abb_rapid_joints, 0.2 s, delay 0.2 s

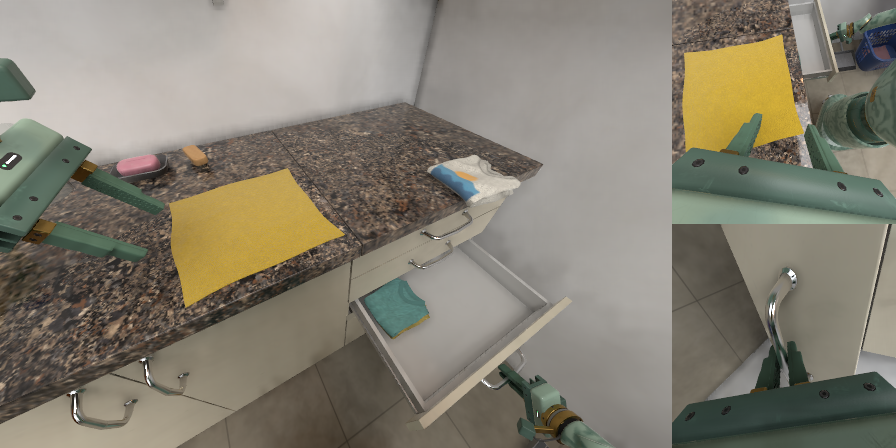R joints -16 36 2 75 -42 23 -40, 364 -461 23, 79 15 -60, 55 27 79, 11. L joints 87 77 -37 132 147 -101 6, 416 238 544, 20 -51 -83, -98 -16 -14, 60. Torso joints 168. Base. Head 0 46. Camera 229 0 743, 70 0 -72, 0 -100 0
T_ROB_R: MoveAbsJ [-15.6,35.8,2.0,75.4,-42.2,22.5,-40.5], vmax, fine, tool0;
T_ROB_R: g_MoveTo 11.3;
T_ROB_L: MoveAbsJ [86.6,77.5,-37.2,132.0,147.1,-100.9,6.4], vmax, fine, tool0;
T_ROB_L: g_MoveTo 60.2;
Set_torso [168.3];
Set_base [0.0,0.0,0.0];
Set_head [0.1,45.8];

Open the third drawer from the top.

T_ROB_R: MoveAbsJ [-17.2,35.3,3.9,75.2,-42.4,23.8,-42.5], vmax, fine, tool0;
T_ROB_R: g_MoveTo 0.3;
T_ROB_L: MoveAbsJ [86.5,77.5,-37.1,132.1,147.1,-100.9,6.4], vmax, fine, tool0;
Set_base [-0.1,0.0,0.0];
Set_head [0.0,45.8];
